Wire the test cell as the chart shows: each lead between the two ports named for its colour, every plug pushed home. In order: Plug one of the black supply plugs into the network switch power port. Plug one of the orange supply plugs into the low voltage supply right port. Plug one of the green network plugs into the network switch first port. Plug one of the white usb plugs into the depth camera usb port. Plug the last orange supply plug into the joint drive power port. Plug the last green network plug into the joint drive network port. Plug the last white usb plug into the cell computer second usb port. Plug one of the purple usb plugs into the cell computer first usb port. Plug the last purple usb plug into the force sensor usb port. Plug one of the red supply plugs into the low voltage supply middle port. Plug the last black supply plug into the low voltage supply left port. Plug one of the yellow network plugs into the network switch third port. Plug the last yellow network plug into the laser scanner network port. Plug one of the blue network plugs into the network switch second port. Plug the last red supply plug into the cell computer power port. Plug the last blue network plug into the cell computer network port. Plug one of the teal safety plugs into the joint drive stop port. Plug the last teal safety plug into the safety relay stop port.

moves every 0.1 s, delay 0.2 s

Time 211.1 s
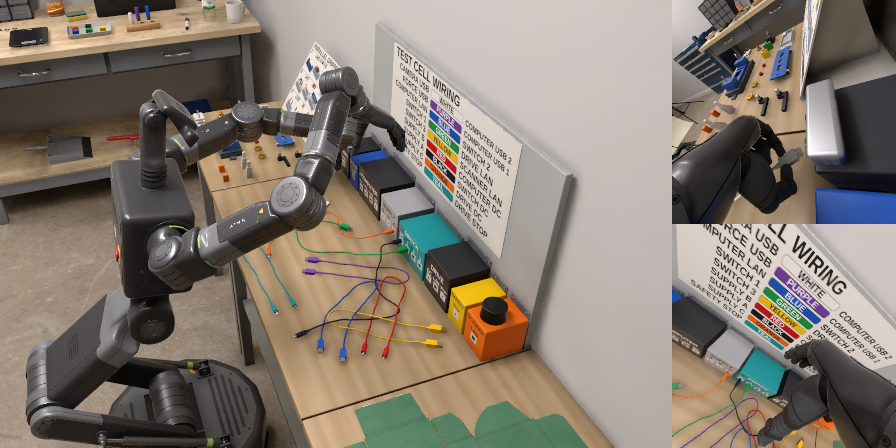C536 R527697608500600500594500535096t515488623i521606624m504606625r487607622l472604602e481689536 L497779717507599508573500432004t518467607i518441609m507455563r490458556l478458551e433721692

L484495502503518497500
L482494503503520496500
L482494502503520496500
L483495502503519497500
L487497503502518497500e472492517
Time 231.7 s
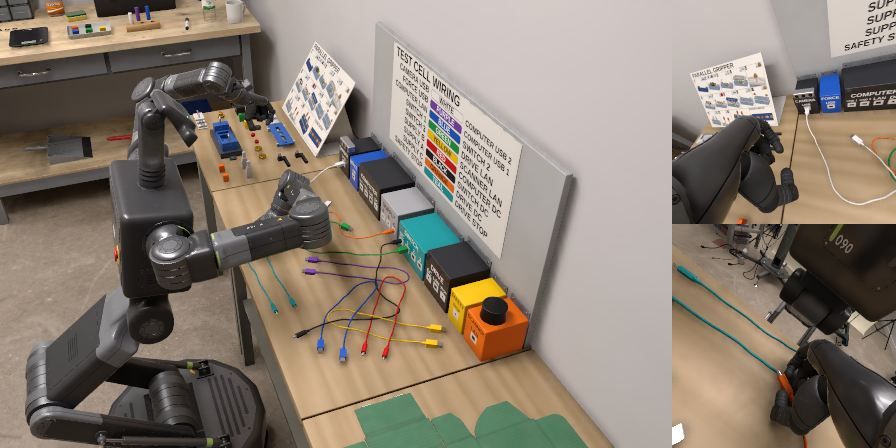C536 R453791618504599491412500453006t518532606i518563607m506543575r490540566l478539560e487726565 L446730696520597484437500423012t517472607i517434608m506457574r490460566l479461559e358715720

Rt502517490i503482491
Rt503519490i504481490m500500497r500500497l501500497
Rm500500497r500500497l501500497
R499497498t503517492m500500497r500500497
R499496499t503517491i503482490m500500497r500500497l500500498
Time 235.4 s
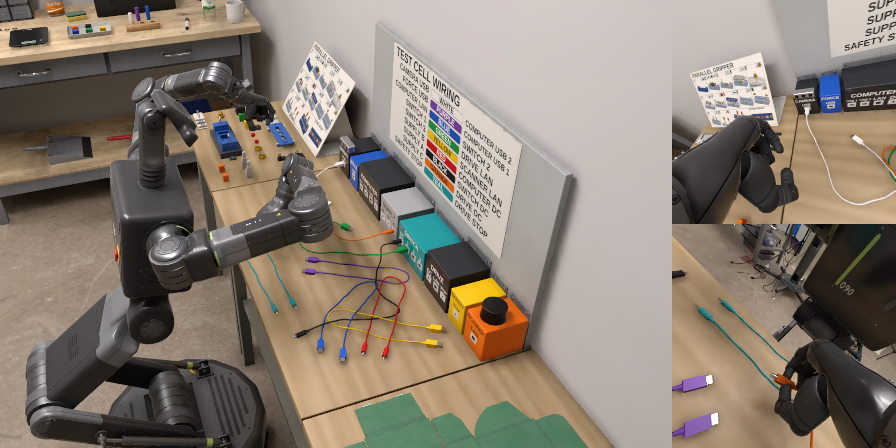C536 R463775610508599492425500434000t517539604i519558607m506545563r490543556l478542551e487717560 L446730696520597484437500423012t517472607i517434608m506457574r490460566l479461559e358715720

R530487475498479498500e494466490
R529488475498479498500e492464490
R529488475498479498500e493471488
R530487475499479498500e492471485
R529487475499479498500e490470484
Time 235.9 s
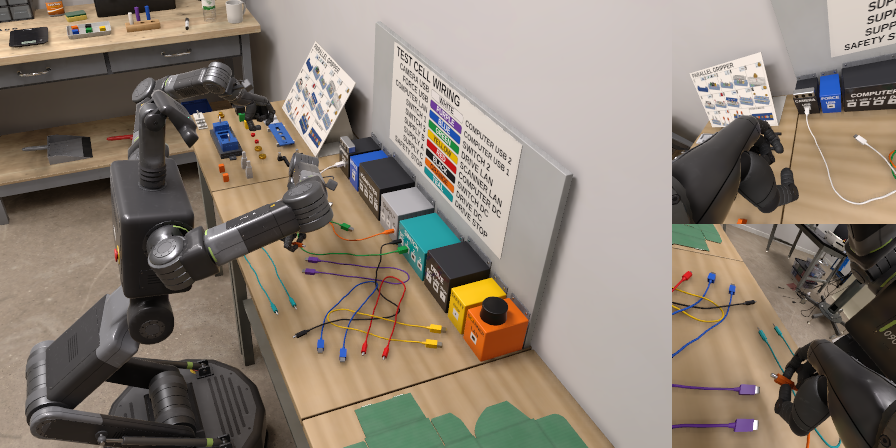C536 R479770599514599493453500412000t517539604i519558607m506545563r490543556l478542551e485702553 L446730696520597484437500423012t517472607i517434608m506457574r490460566l479461559e358715720

R529487475499479498500e488469484
R529488476499479498500e487471483
R530487475500479498500e490478478
R530488474500480498500e495487472
R532490471500483498500
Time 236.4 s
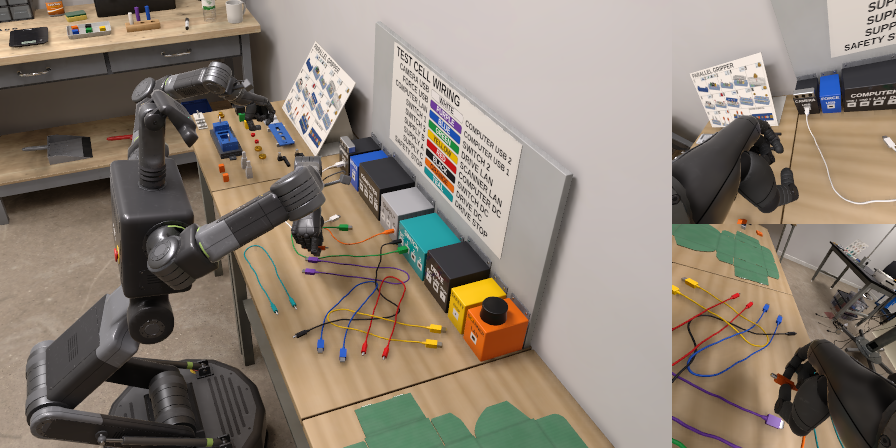C536 R494764587518598498487500401000t517539604i519558607m506545563r490543556l478542551e480688544 L446730696520597484437500423012t517472607i517434608m506457574r490460566l479461559e358715720

R535495468500488499500
R538500463500493499500
R541503461
R542505459
R541506458
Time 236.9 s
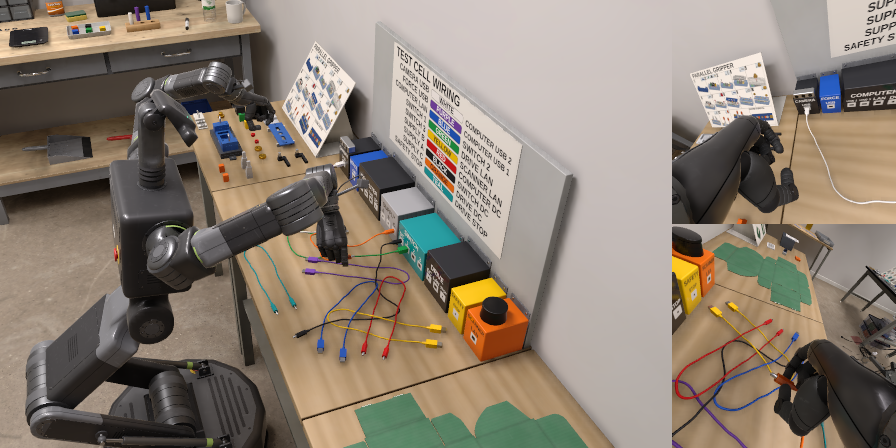C536 R512763571520598502506501400000t517539604i519558607m506545563r490543556l478542551e480689527 L446730696520597484437500423012t517472607i517434608m506457574r490460566l479461559e358715720

R542506457
R542506457
R542505459
R541505461t504517490
R535506473500498499500e504515491
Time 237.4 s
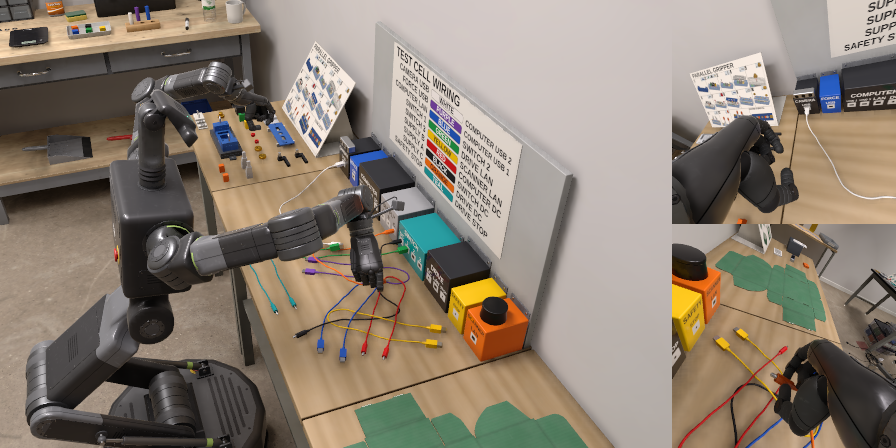C536 R533766551520598502506501400000t517539604i519558607m506545563r490543556l478542551e481696514 L446730696520597484437500423012t517472607i517434608m506457574r490460566l479461559e357715720

R526509490500495499500e507517498
R513511517500491498500e509514510
R503513540500488498500
R496514554500486498500
R495512555500486498500
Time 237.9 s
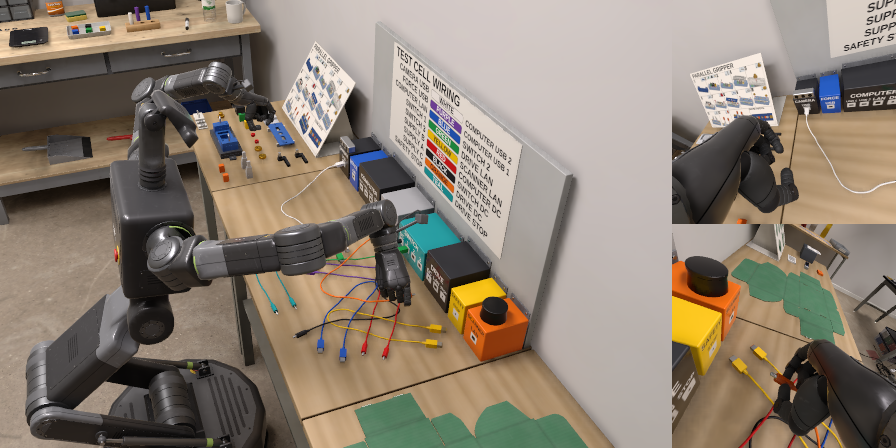C536 R544771551520598504517500401000t518538604i519558607m506545563r490543556l478542551e484702515 L446730696520597484437500423012t517472607i517434608m506457574r490460566l479461559e358715720

R494511544501488499500
R496508531501492499500
R498504515501495499500
R499501505
hold
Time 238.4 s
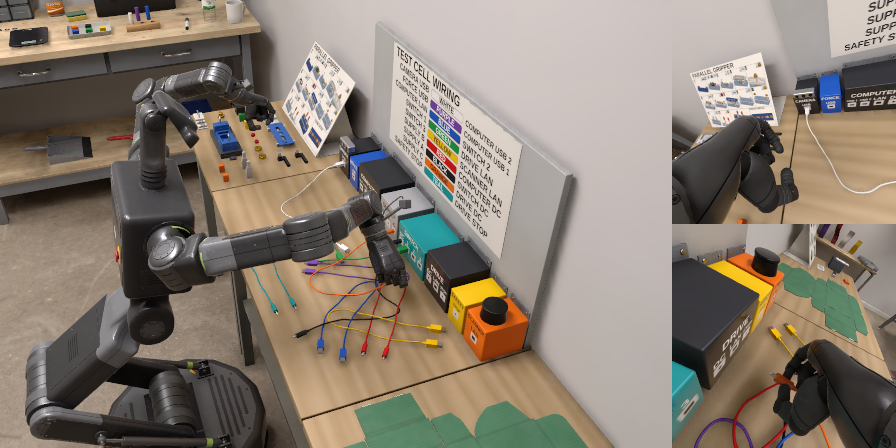C536 R542776571521597508533500406000t518538604i519558607m506545563r490543556l478542551e487704527 L446730696520597484437500423012t517472607i517434608m506457574r490460566l479461559e358715720

hold
hold
hold
hold
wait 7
R503501501
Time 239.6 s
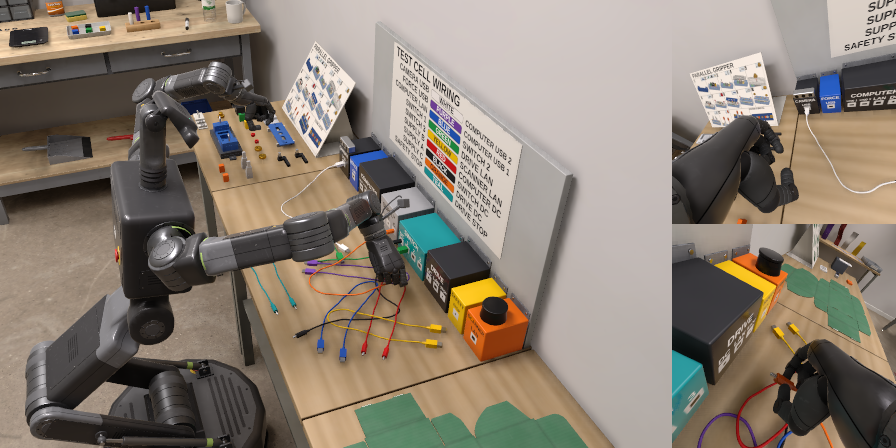C536 R542776571522597508534500406000t518538604i519558607m506545563r490543556l478542551e487704526 L446730696520597484437500423012t517472607i517434608m506457574r490460566l479461559e358715720

R508503502
R514506505
R519508507
R522509508500500500500
R521509508
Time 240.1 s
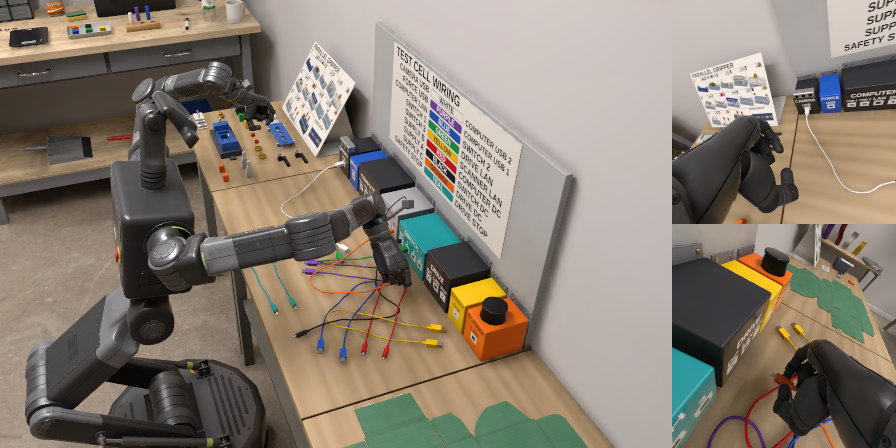C536 R547778573521597508534500406000t518538604i519558607m506545563r490543556l478542551e488707530 L446730696520597484437500423012t517472607i517434608m506457574r490460566l479461559e358715720

R517507506500500500500
R511504504
R505501501
R502499500
R500499499
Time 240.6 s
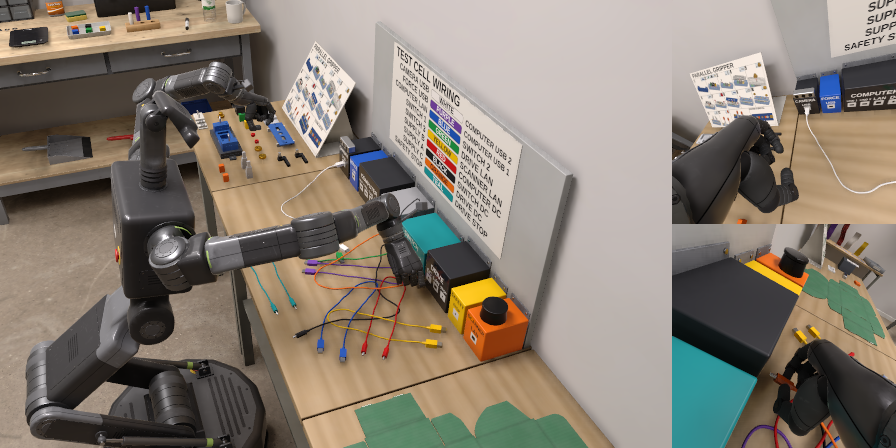C536 R555782576521598508534500406000t518538604i519558607m506545563r490543556l478542551e490712537 L446730696520597484437500423012t517472607i517434608m506457574r490460566l479461559e358715720

hold
hold
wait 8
R502500499499499503500
R504501500498498505500
R506501502498497506500
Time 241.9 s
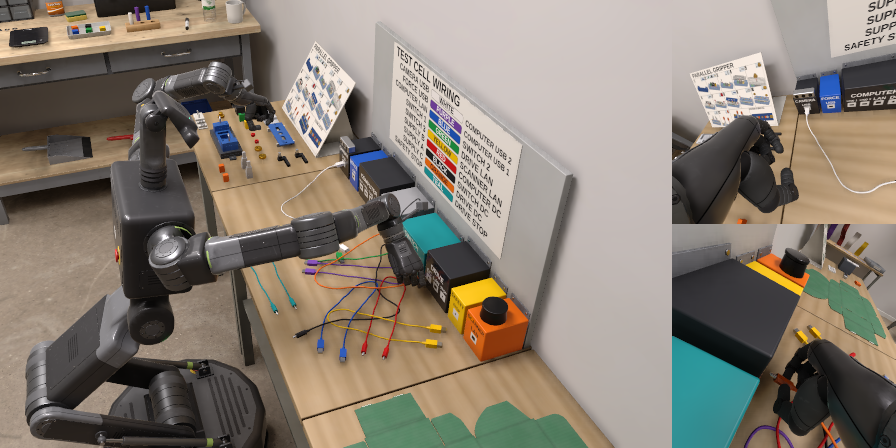C536 R555782576521598508534500406000t518538604i519558607m506545563r490543556l478542551e490712538 L446730696520597484437500423012t517472607i517434608m506457574r490460566l479461559e358715720

R507501502498497505500
R506500501
R504500500
hold
R501498500
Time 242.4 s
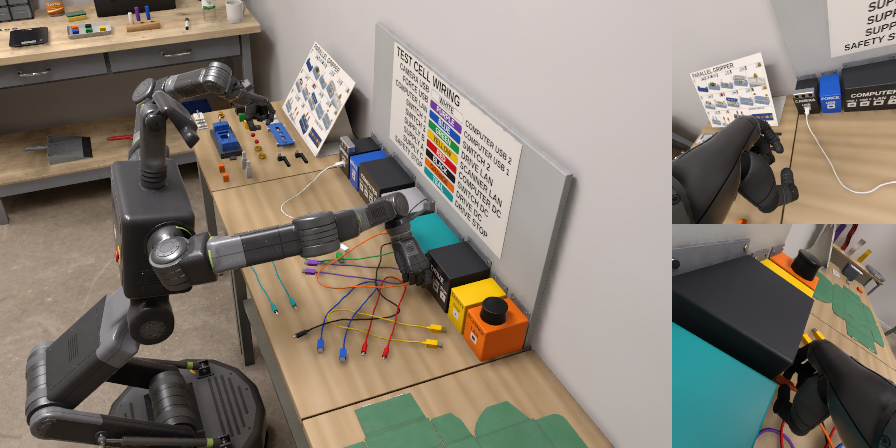C536 R558783577513599505537500407000t518538604i519558607m506545563r490543556l478542551e490715542 L446730696520597484437500423012t517472607i517434608m506457574r490460566l479461559e358715720

hold
hold
R502498500500501500500
R503498501500502500500
R505498503500503500500
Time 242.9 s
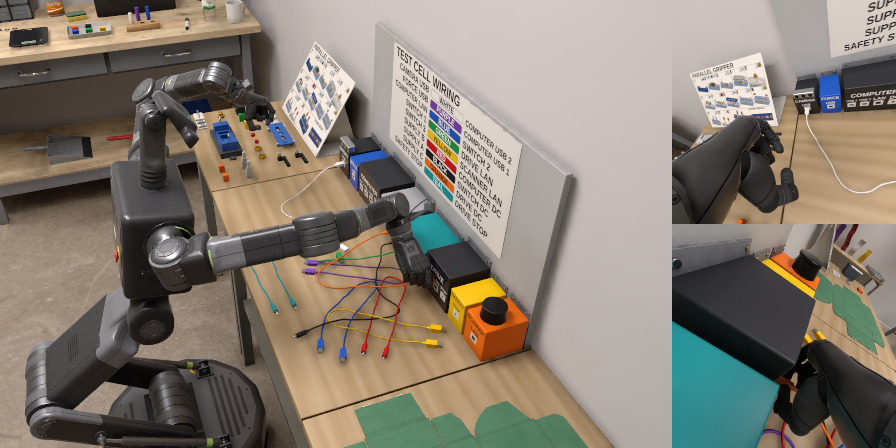C536 R558783577513599505537500407000t517538604i519558607m506545563r490543556l478542551e490715543 L446730696520597484437500423012t517472607i517434608m506457574r490460566l479461559e358715720

R507498504501504500500
R507498504
R508498503500501499500
hold
R505499501
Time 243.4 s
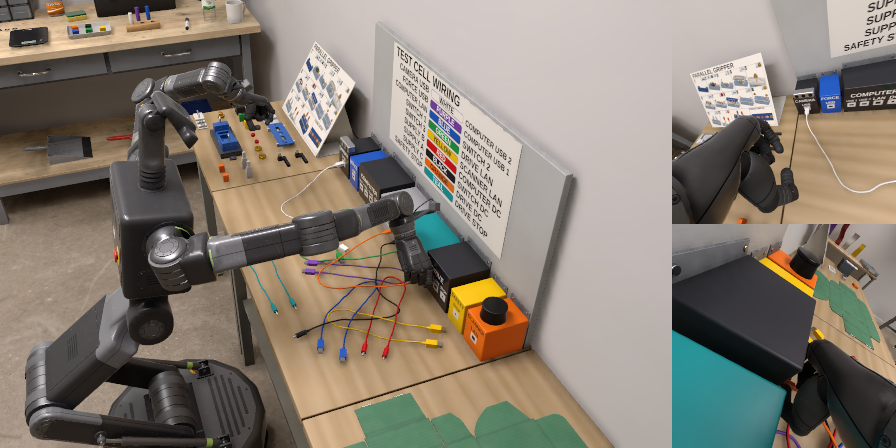C536 R560783578513599505532500405000t516538604i519558607m506545563r490543556l478542551e490717547 L446730696520597484437500423012t517472607i517434608m506457574r490460566l479461559e358715720

hold
R505499500
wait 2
R503499500
R501499500
R499499499500500500500
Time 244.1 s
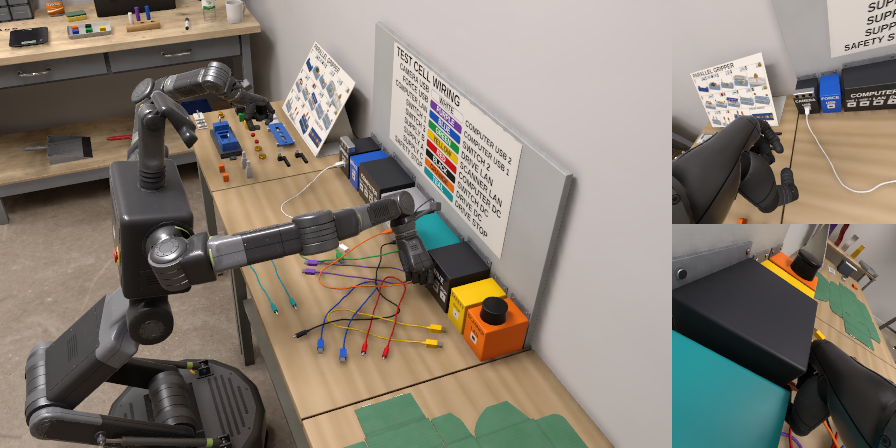C536 R560783578513599504532500405000t516538604i519558607m506545563r490543556l478542551e490717547 L446730696520597484437500423012t517472607i517434608m506457574r490460566l479461559e358715720

R497499498
R497499498
hold
hold
hold
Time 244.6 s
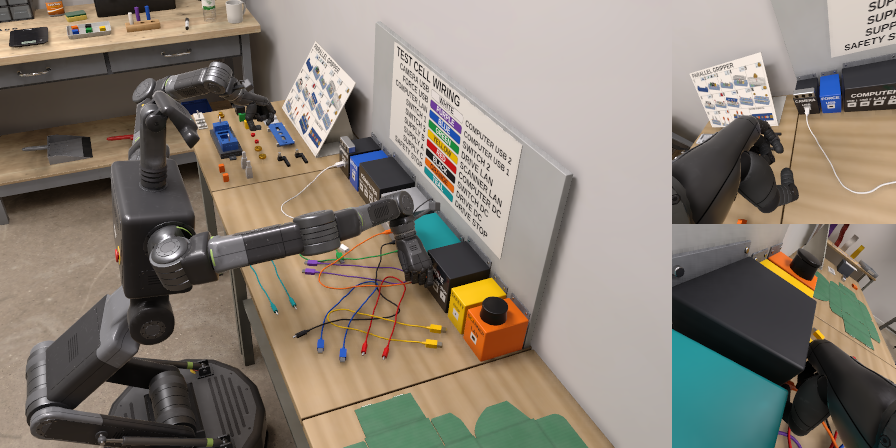C536 R560783578513599504533500405000t518538604i519558607m506545563r490543556l478542551e490716546 L447730696520597484437500423012t517472607i517434608m506457574r490460566l479461559e358715720

hold
R500499499
R501499499
R502499500
R503499500t502514493i503485491
Rt501505498i501494497
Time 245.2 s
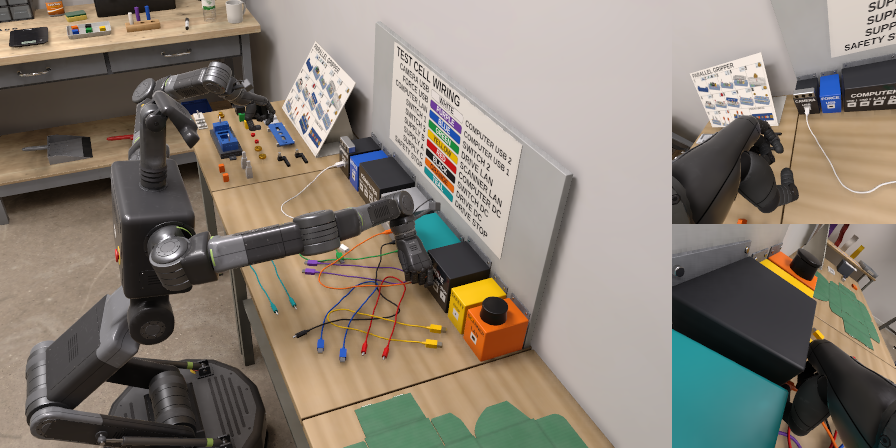C536 R560783578513599504532500405000t517538604i519558607m506545563r490543556l478542551e490717546 L446730696520597484437500423012t517472607i517434608m506457574r490460566l479461559e358715720

Rt501499500i501500500
Rt501499500i500501500
Rt501498500i500501500
Rt501498500i500502499
Rt501497500i500503499
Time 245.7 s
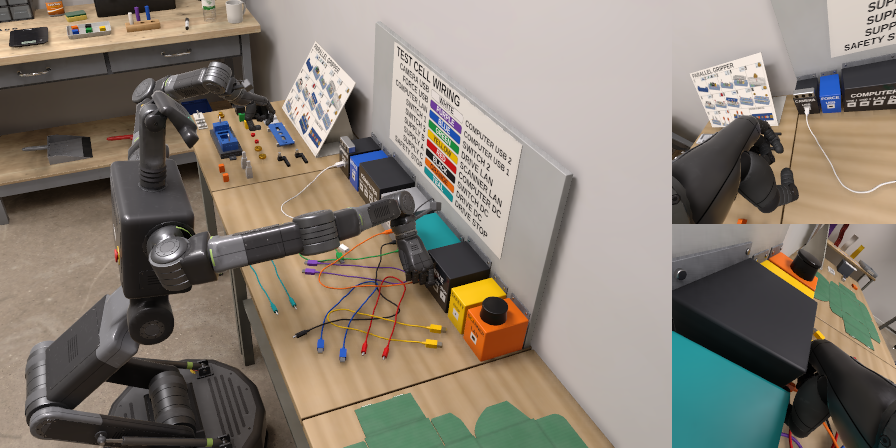C536 R560783578513599504532500405002t517536605i518560608m506545563r490543556l478542551e490717547 L446730696520597484437500423012t517472607i517434608m506457574r490460566l479461559e358715720

Rt501497500
Rt500498500m500499502r500499502l500499501
Rt500498501i499501501m500499506r500498504l501498503
Rm500499508r500497505l501498505
R497496498t500498502m500499507r500499506l501499505
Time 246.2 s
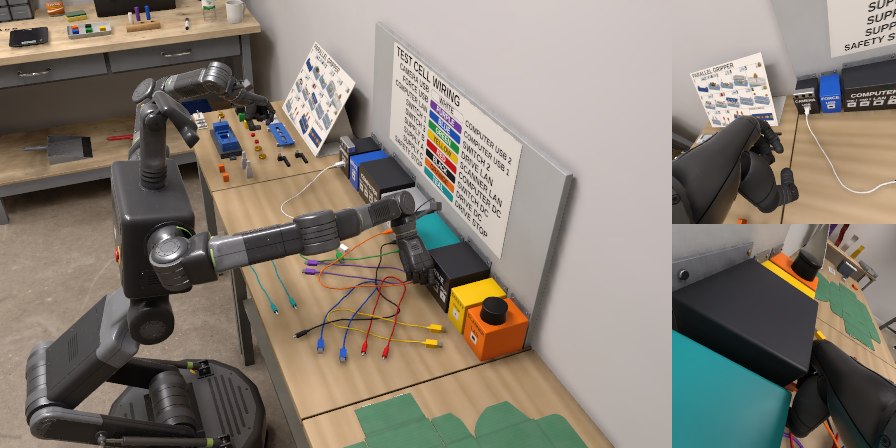C536 R560783578513599504532500405006t518532605i518563607m506544565r490542558l478541552e490717547 L446730696520597484437500423012t517472607i517434608m506457574r490460566l479461559e358715720

R495491497m500500505
R489485495m500500503r500500504l500500502
R483481493501500499500r500500502l500500502
R472480489501500498500m500500502r500500502e495474472
R463480485501500497500e493472465
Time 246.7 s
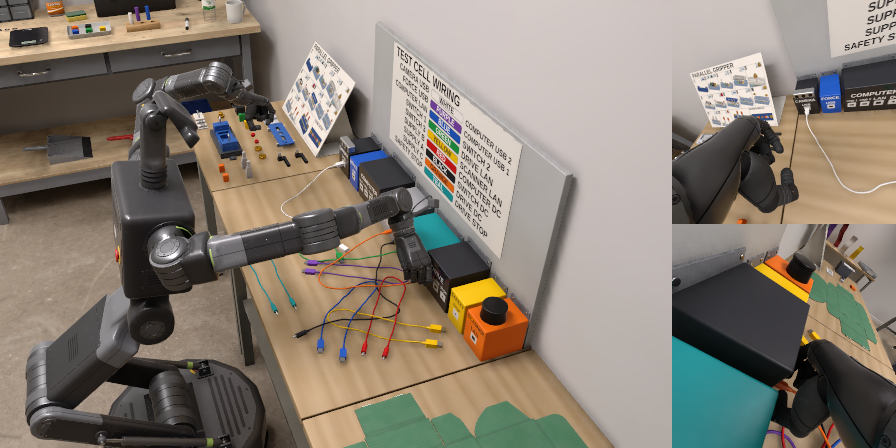C536 R557778577513599504533500405008t518530607i518564608m507543573r490540565l479539558e490712542 L446730696520597484437500423012t517472607i517434608m506457574r490460566l479461559e358715720

R457481483501500497500l500500501e490473463
R457483483502500497500
R464486486502500498500
R474489489501501499500
R486494494
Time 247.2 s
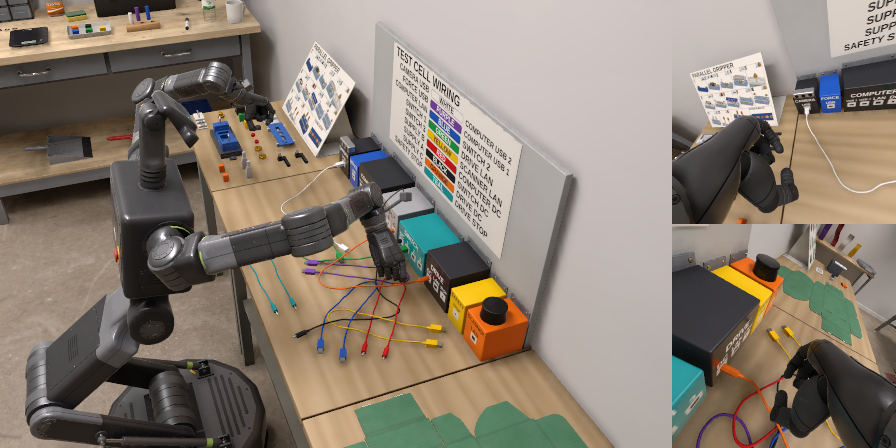C536 R538770570519598507533500406008t518530607i518564608m507543574r490541566l478539559e485700525 L446730696520597484437500423012t517472607i517434608m506457574r490460566l479461559e358715720

R494497497500500500500
R499499499
hold
hold
R496495496500497500500 L504503492t500501500i500499500
R492490493500493500500 L510508485500501501500
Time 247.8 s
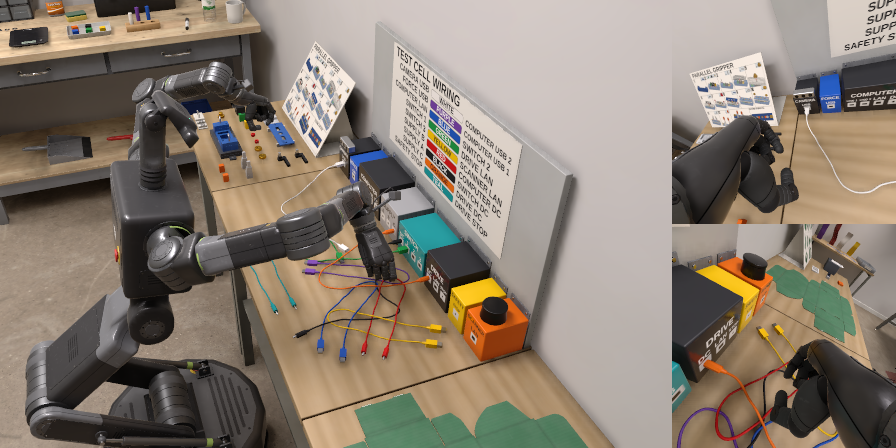C536 R535768569520598507532500405008t518530607i518564608m507543574r490541566l478539560e484699522 L446730696520597484437500423012t517472607i517434608m506457574r490460566l479461559e358715720

R486483489500487499500 L519516475501502501500
R482478486501483499500 L525521467502502502500e532480498
R480475484501481499500 L529525462502503502500e538477496
R480475484501480500500 L530525461502503502500e544477493
R479475484500480500500 L530526461502503501500e548482491
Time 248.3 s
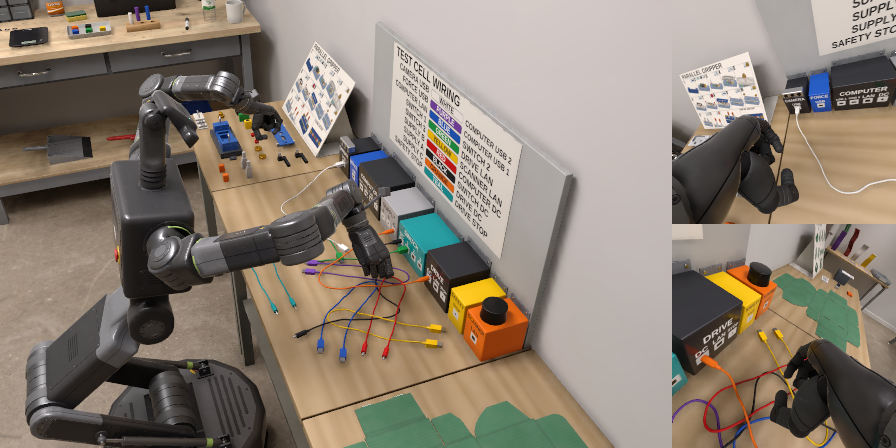C536 R529762565519598511549500413008t518530607i518564608m507543574r490541566l478539560e479695509 L455737686517597485435500424013t517473607i517433608m506457574r490460566l479461559e370708719

R480474485500480499500 L530525462502503501500e550484488
R479474485501480499500 L530526462501503501500e551487485
R479475485501480500500e477513460 L530526463501503502500
R479474484501480500500e478520461 L530526462501503502500
R480474484501480500500 L530526462502503501500
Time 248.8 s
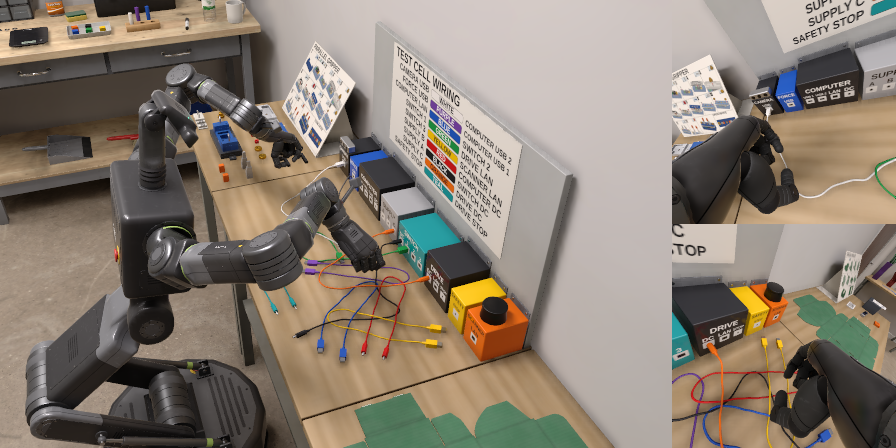C536 R519749558515597518576500435008t518530607i518564608m507543574r490541566l478539560e467696489 L470750667514598487431500428013t517473607i517433608m506457574r490460566l479461559e395700713

R480474484501480500500 L530526462502503501500
R479474486501480500500 L529526462502503501500
R479474487501480499500e481525475 L529525463502502501500e546506468
R480475487501481499500e483525479 L530525463502502501500e544508465
R484480488500484500500e487519485 L530525464502503501500e540510464
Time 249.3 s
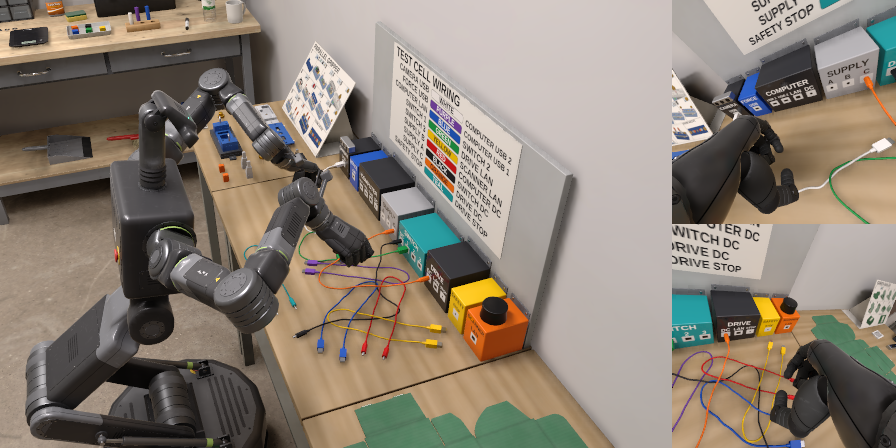C536 R509737550509597524593500464008t518530607i518564608m507543574r490541566l478539560e456707473 L485764649509599489428500431013t517473607i517433608m506457574r490460566l479461559e420701699

R488485492500489500500e491512491 L528525465501503501500e535513464
R493491497500494500500 L522519472501502500500
L515514481501501500500
L507506491500501500500
hold
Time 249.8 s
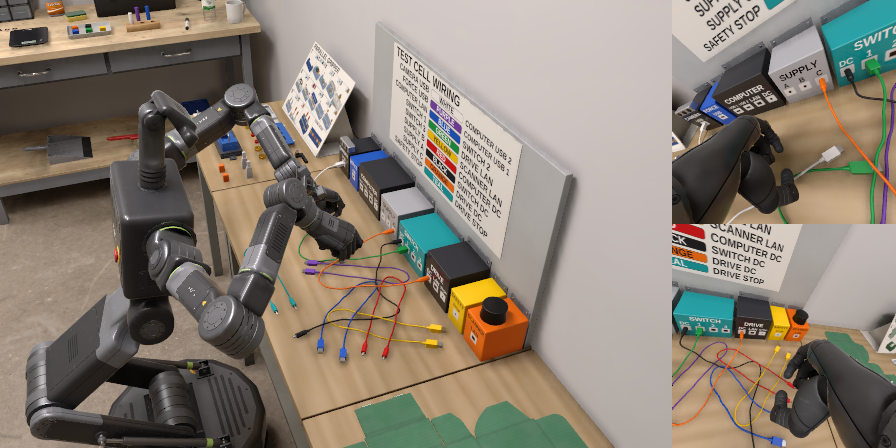C536 R504730546504597526599500484008t518530607i518564608m507543574r490541566l478539560e452713468 L499776632507599492425500434013t517473607i517433608m506457574r490460566l479461559e436706684

hold
hold
hold
hold
hold
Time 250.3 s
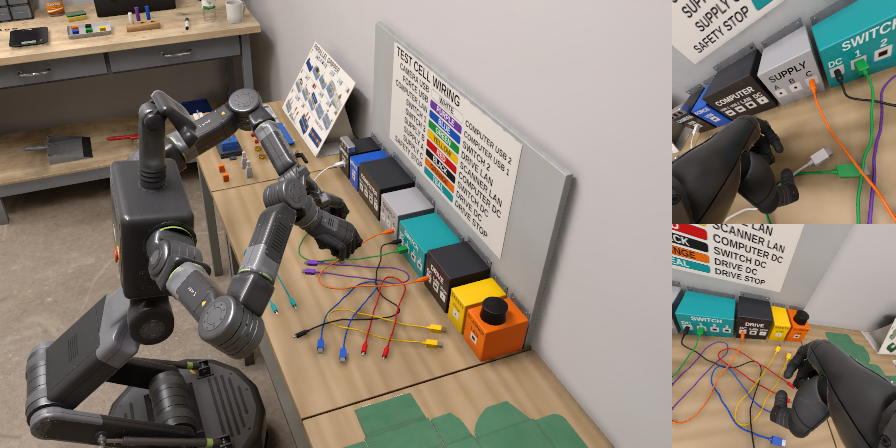C536 R504730546504597526599500484008t518530607i518564608m507543574r490541566l478539560e452713468 L500777631507599492424500434013t517473607i517433608m506457574r490460566l479461559e437707683

R498499502 L499499502
L499499503
hold
hold
hold
L501503498t500499500i500501500
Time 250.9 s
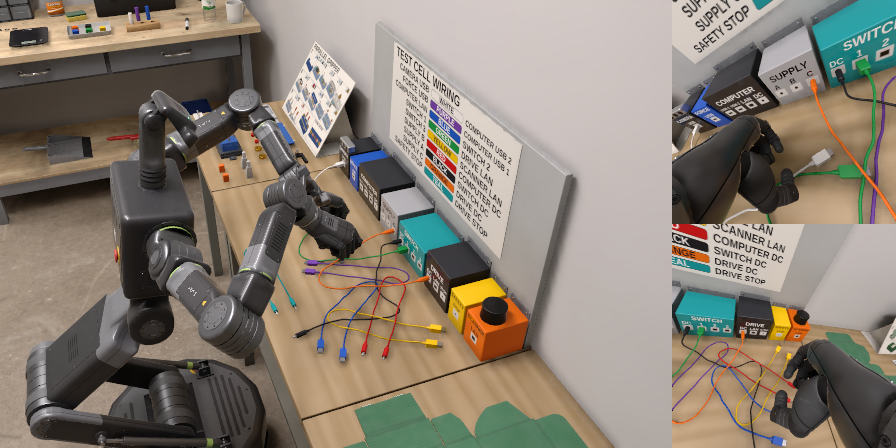C536 R503730546504597526599500484008t518530607i518564608m507543574r490541566l478539560e452712468 L500777631507599492424500434013t517473607i517433608m506457574r490460566l479461559e436707683

L503509494500499500500t501494498i501505498m500500499r500500499l500500499
L507517490500498500500t500498500i500502500m500499500r500500501l500500501
L510521488500497499500t501495498i501505498m500500499r500500499l500500499
L510522488500497499500t501490496i502509496m500500497r500500498l500499498
L508519491t500501500i500501500m500500501r500500501l501500500
L504515495i499497502r500500501l500500501e507507489
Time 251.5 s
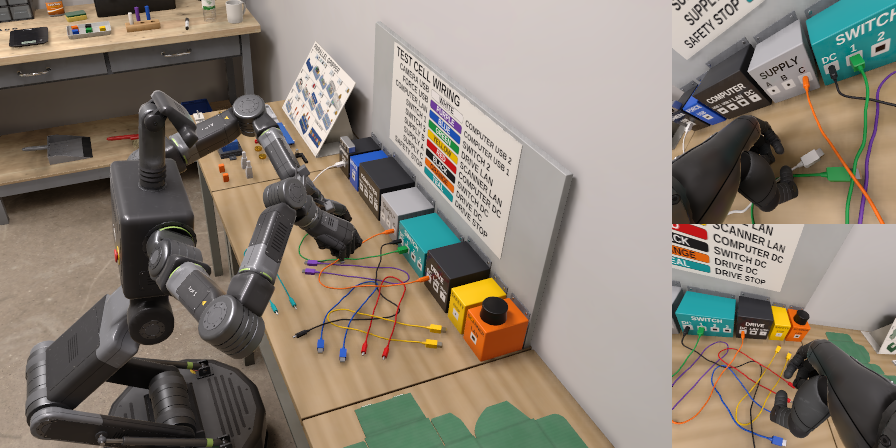C536 R504730546504597526599500484008t518530607i518564608m507543574r490541566l478539560e452712468 L504784627507599492426500432006t518468605i518437606m506456573r490460565l479461559e442713677

L501513497t499506503m500500502e505505492
L500509499e503505496
L500506500t500501501
L500502500500500500500
hold
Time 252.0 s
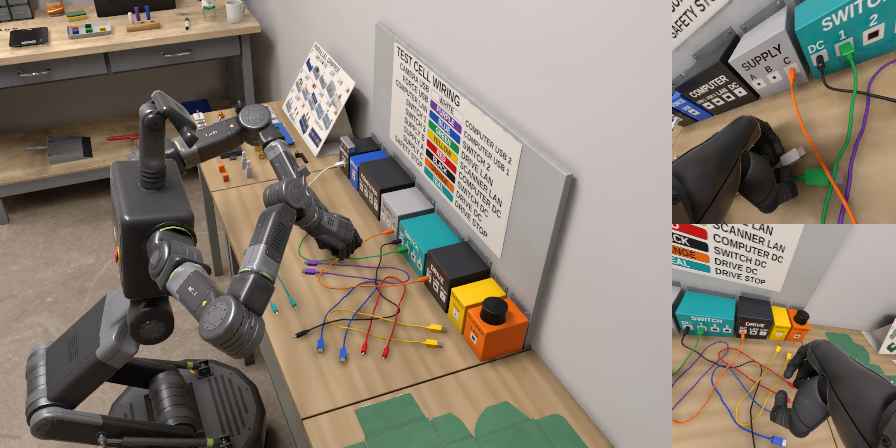C536 R503730546504597526599500484008t518530607i518564608m507543574r490541566l478539560e452712468 L506791625507599492427500432008t517470606i518437607m506457574r490460566l478461559e444716675

hold
Lt500498500i500502500
Lt500495500i500504500
Li500504500
Li501505500
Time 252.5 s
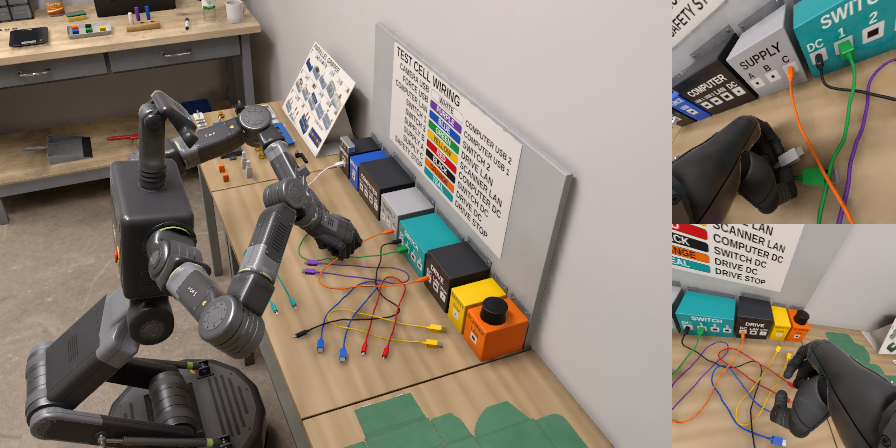C536 R503730546504597526599500484008t518530607i518564608m507543574r490541566l478539560e452712468 L506791625507599492427500432006t517469606i518438608m506457574r490460566l478461559e444716675

Lt501497498i501504498
Lt502488494i502512493m500500498r500499498l501500498
Lt503480488i504519487m500500497r500500497
Lt503477487i504520486m500500497r500500497l501499497
Lm500500497r500500497
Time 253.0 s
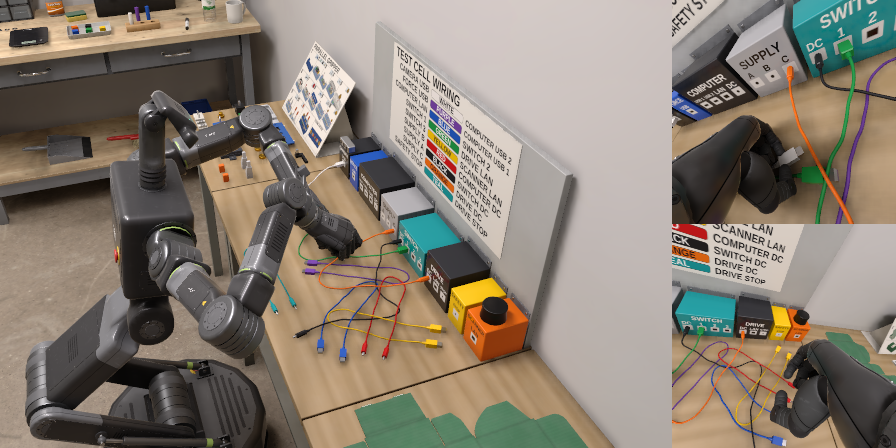C536 R503730546504597526599500484008t518530607i518564608m507543574r490541566l478539560e452712468 L506791625507599492427500432004t517467606i518440608m506457572r490460564l479461558e444716674

L499499501i504521486m500500497r500500497l501500498
L499496501m500500497r500500497l500500498
L499491501m500500497r500500497l500500498
L499485501
L498478500i504522485m500500497r500499497l500499498
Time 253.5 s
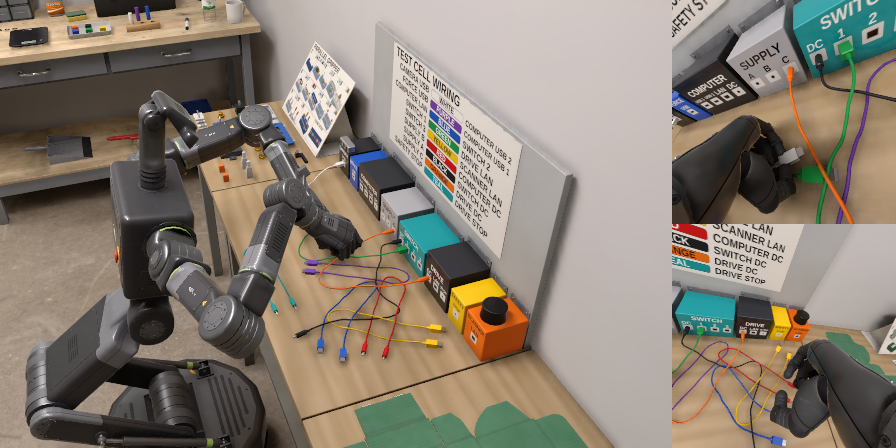C536 R504730546504597526599500484008t518530607i518564608m507543574r490541566l478539560e452712468 L506790625507599492427500431003t517466606i519440608m506457568r490460560l479460554e444716675

L498473500
L499475500
L499481501t504477485m500499498r500499499l500499498
L499490501
Le500495497
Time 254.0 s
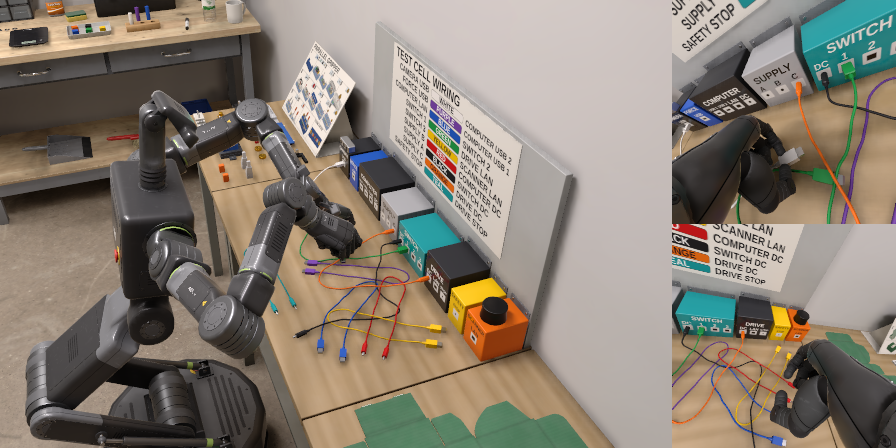C536 R503730546504597526599500484008t518530607i518564608m507543574r490541566l478539560e452712468 L506780625507599492427500431003t517466607i518440609m506456564r490459557l478459552e442711676

Lm500499499r499499499
hold
hold
L493499500500502500500
L486499499500504500500
L477499497500507500500
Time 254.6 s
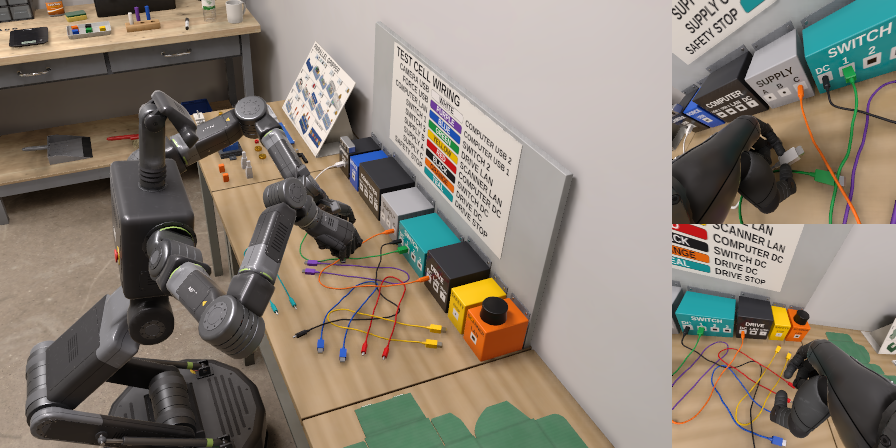C536 R503730546504597526599500484008t518530607i518564608m507543574r490541566l478539560e452712468 L506779625507599492427500432004t518466607i518440609m506455563r490458556l478458551e442709676

L470499495500510500500
L466500495500512500500
L467501495500511500500e491494512
L474507496500509500500
L482513498500506500500
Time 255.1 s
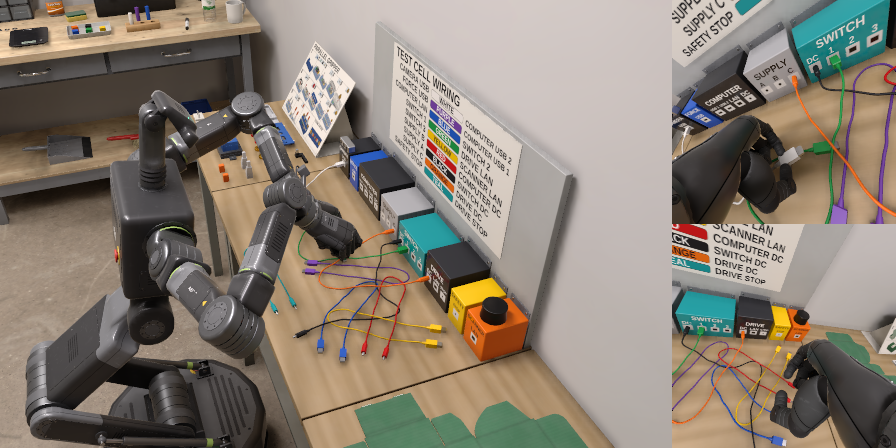C536 R503730546504597526599500484008t518530607i518564608m507543574r490541566l478539560e452712468 L493779623506599492418500443004t518466607i518440609m506455563r490458556l478458551e437708682

L491518500
L496518501
L498516500
L498513500
L499510500
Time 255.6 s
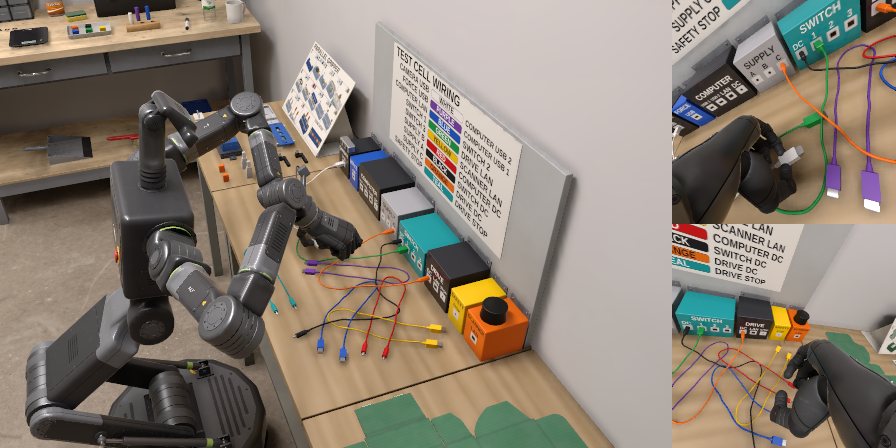C536 R504730546504597526599500484008t518530607i518564608m507543574r490541566l478539560e452712468 L487787622506599491414500449004t518466607i518440609m506455563r490458556l478458551e438712683

L499507501t502482490i504517489
Lt500494497i501507497
Lt500501500i500499500
Lt500502500
Lt500502500i500498500
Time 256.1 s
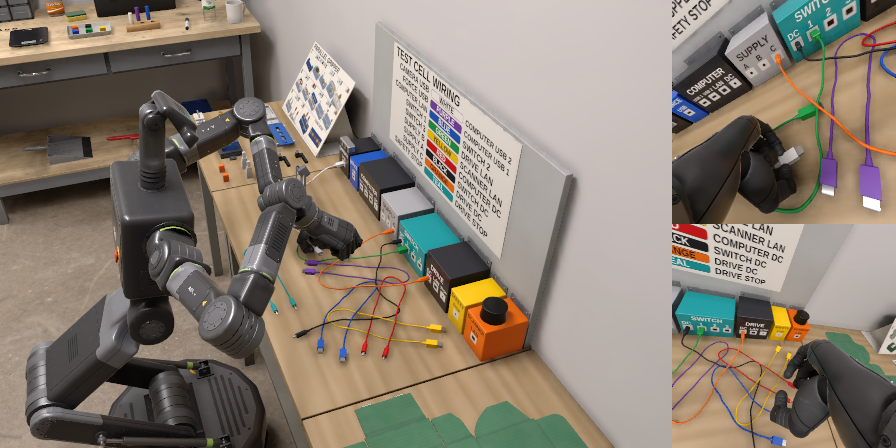C536 R503730546504597526599500484008t518530607i518564608m507543574r490541566l478539560e452712468 L487791622506599491414500449004t517467607i518440609m506455563r490458556l478458551e439714683

Lt500503500i500498500
Lt500506500i499493499m500501502r500501501l500501501
Lt500505500i499494499m500501505r500503503
Lt500502500m500500506r500502506l501502505
Lm500500506l501501504
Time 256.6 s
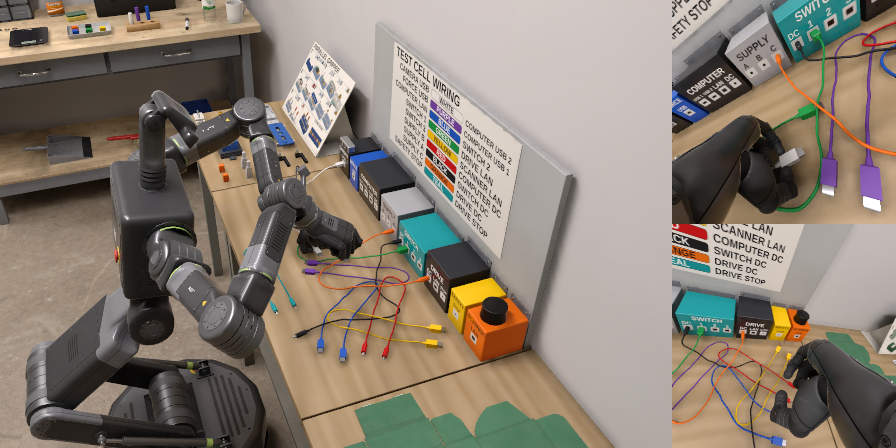C536 R503730546504597526599500484008t518530607i518564608m507543574r490541566l478539560e452712468 L487791622506599491414500449012t517472607i517435608m506455564r490458557l478459551e439714683

Li500501500m500500506
L498495502i500501500m500501505r500500502l501501503
L497490504r500500502
L495482507r500500502l500501503e492485506
L493476509m500500501r500500502l500500502
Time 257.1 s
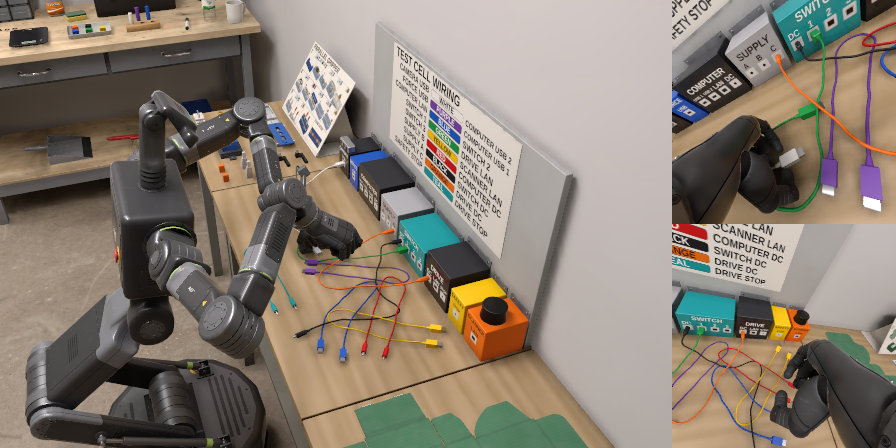C536 R503730546504597526599500484008t518530607i518564608m507543574r490541566l478539560e452712468 L487790622506599491414500449013t517473607i517433608m506456573r490460563l479461557e438713684

L493472511r500500502
L493474511
L495478509
L496485506
L497491503
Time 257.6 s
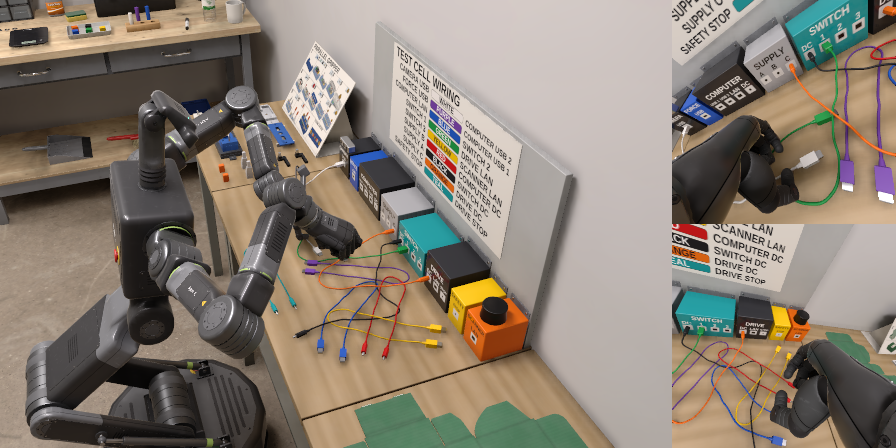C536 R503730546504597526599500484008t518530607i518564608m507543574r490541566l478539560e452712468 L484779626506599491414500449013t517473607i517433608m506457574r490460566l479461559e432705689

hold
hold
hold
B500498500
B500492500
B500484500
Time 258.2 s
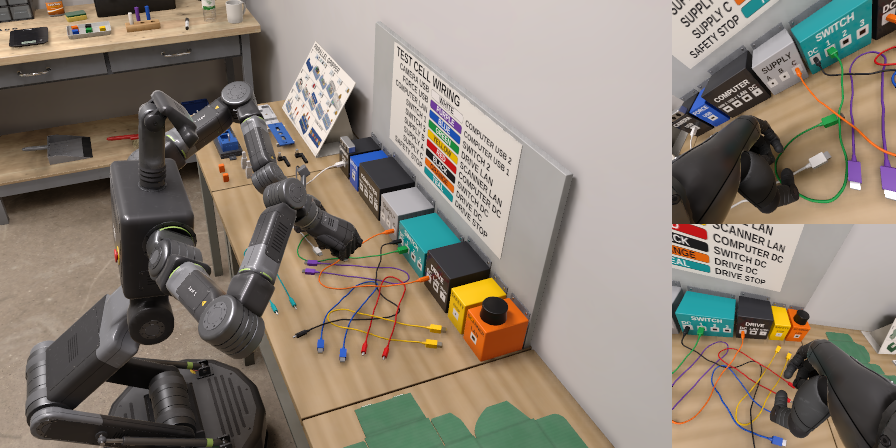C536 R503730546504597526599500484008t518530607i518564608m507543574r490541566l478539560e452712468 L484776627506599491414500449013t517473607i517433608m506457574r490460566l479461559e431704689

L500499498 B500476500
B500467499
B499460499
B499454499
B499448499
